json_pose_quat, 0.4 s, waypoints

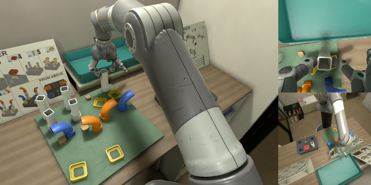R 669 439 147, 11 9 -99, 62 -79 0, 27, tips 0 -27 175, 30 108 170, 0 24 177, -30 108 170. Camera -29 191 706, 73 6 -69, 16 -98 8
{"arm": {"position": [0.669, 0.439, 0.147], "rotation": [0.023, -0.943, -0.325, -0.066], "gripper": 0.027, "thumb": [0.000, -0.027, 0.175], "index": [0.030, 0.108, 0.170], "middle": [0.000, 0.024, 0.177], "ring": [-0.030, 0.108, 0.170]}}

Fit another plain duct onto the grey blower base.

{"arm": {"position": [0.682, 0.392, 0.194], "gripper": 0.012, "thumb": [0.000, -0.011, 0.170], "index": [0.030, 0.107, 0.171], "middle": [0.000, 0.001, 0.169], "ring": [-0.030, 0.107, 0.171]}}
